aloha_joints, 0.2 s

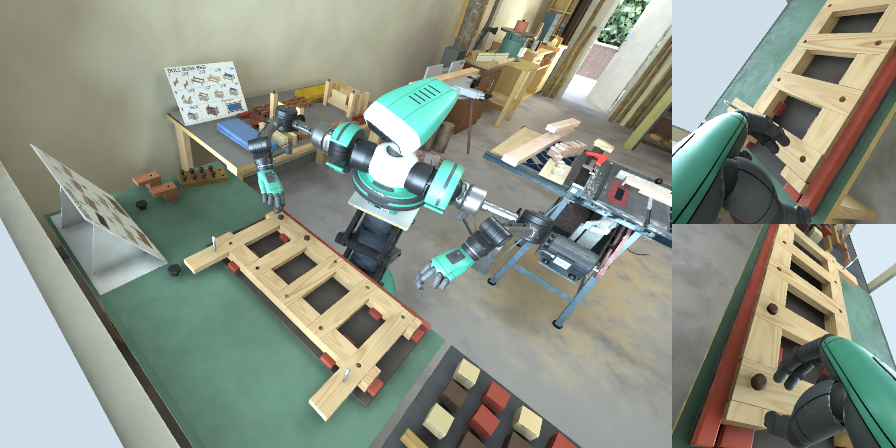R joints 104 102 -83 127 118 -66 -41, 391 -303 96, 1 0 -100, 47 88 1, 31, tips 15 24 124, 24 70 126, 6 70 126, -10 40 66, -21 39 59. L joints 55 90 -21 120 106 -70 -10, 457 295 169, 2 0 -100, -76 65 -1, 67, tips 15 -6 124, 24 -88 125, 6 -88 125, -10 -40 66, -22 -39 60. Torso joints 162. Base. Camera 1159 236 849, -71 -27 -65, -47 87 16
[0.960, 1.571, -0.375, 2.093, 1.850, -1.220, -0.170, 0.70, 0.015, -0.006, 0.124, 0.024, -0.088, 0.125, 0.006, -0.088, 0.125, -0.010, -0.040, 0.066, -0.022, -0.039, 0.060, 1.814, 1.780, -1.450, 2.209, 2.053, -1.155, -0.717, 0.32, 0.015, 0.024, 0.124, 0.024, 0.070, 0.126, 0.006, 0.070, 0.126, -0.010, 0.040, 0.066, -0.021, 0.039, 0.059, 0.162, 0.000, 0.000, 0.000]

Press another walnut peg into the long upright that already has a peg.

[0.957, 1.571, -0.378, 2.094, 1.848, -1.216, -0.171, 0.70, 0.015, -0.006, 0.124, 0.024, -0.088, 0.125, 0.006, -0.088, 0.125, -0.010, -0.040, 0.066, -0.021, -0.039, 0.060, 1.853, 1.888, -1.491, 2.143, 2.076, -1.209, -0.806, 0.32, 0.015, 0.024, 0.124, 0.024, 0.070, 0.126, 0.006, 0.070, 0.126, -0.010, 0.040, 0.066, -0.021, 0.039, 0.059, 0.162, 0.000, 0.000, 0.000]
